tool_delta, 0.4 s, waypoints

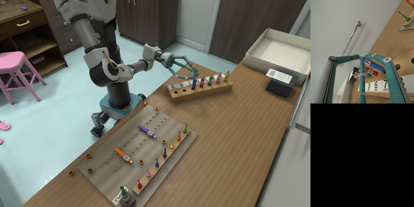R 189 580 727, 77 3 -64, -3 100 2, 19, tips 0 -17 199, 13 8 202, -13 8 202. Base. Camera 724, -1 74 67, 100 1 0

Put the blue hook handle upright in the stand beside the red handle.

R500521501496500500486t500504499i490495497m510495496 B500500500
